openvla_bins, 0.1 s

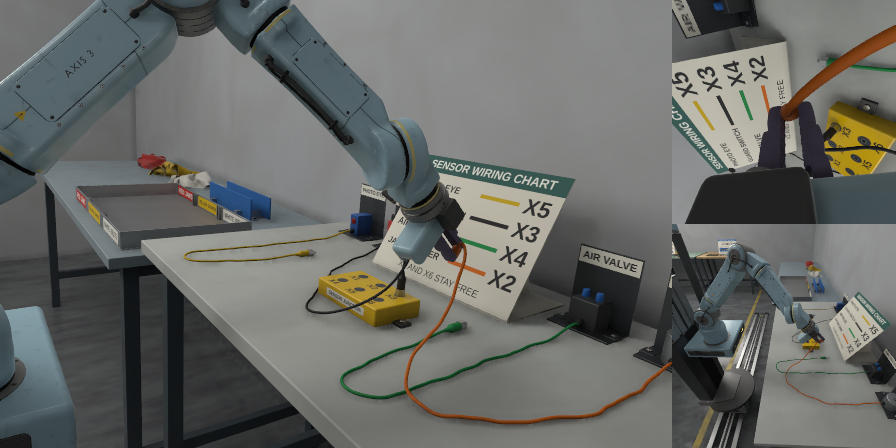R 178 31 778, 55 64 55, -56 76 -33, 12. Base. Camera 351, 7 -97 -23

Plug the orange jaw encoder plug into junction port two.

118 123 143 106 102 106 1 128 128 128
